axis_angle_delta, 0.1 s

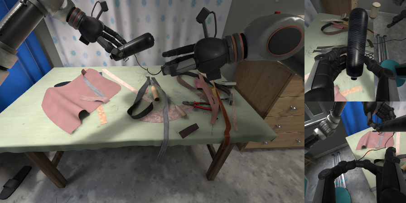R 462 -113 325, 39 84 -38, 87 -47 -16, 0, tips 0 -7 128, 23 84 143, 0 4 131, -23 89 140. L 677 -13 307, -5 -75 -66, -100 7 -1, 39, tips 0 29 144, 23 -26 146, 0 -28 147, -23 -25 146. Base. Head -12 38. Camera 134 -18 484, 77 -16 -62, -21 -98 0

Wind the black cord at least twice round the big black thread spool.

right position: 1.1 2.6 4.2; rotation: 0.63 -0.14 0.76 0.2; thumb: 0.0 1.7 -1.2; index: 0.0 0.4 -0.3; middle: 0.0 -2.8 -2.5; ring: 0.0 0.1 0.0
left position: 0.2 -0.1 -1.5; rotation: -0.29 0.70 -0.65 0.2; gripper: 2.4; thumb: 0.0 -3.0 -1.2; index: 0.0 1.7 -0.5; middle: 0.0 1.7 -0.5; ring: 0.0 1.6 -0.5
base: 0.0 0.0 0.0
